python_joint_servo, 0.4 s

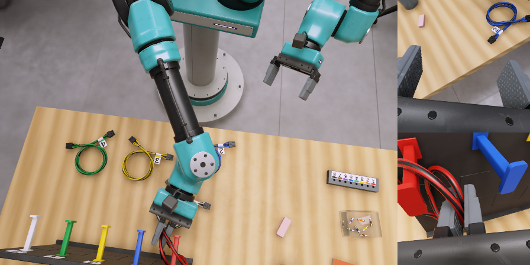R joints -28 75 44 69 -45 94, 896 121 174, 97 -18 -19, -14 -97 19, 7. L joints 33 12 139 126 39 -21, 461 333 188, 87 -22 -45, -40 -83 -38, 94. Camera 861 198 868, -31 -7 -95, -24 97 0
right.servo_j([-0.490, 1.313, 0.768, 1.197, -0.785, 1.644])
right.gripper.move(0.007)
left.servo_j([0.577, 0.215, 2.420, 2.195, 0.686, -0.360])
left.gripper.move(0.094)

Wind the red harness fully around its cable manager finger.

right.servo_j([-0.490, 1.313, 0.769, 1.197, -0.784, 1.645])
right.gripper.move(0.005)
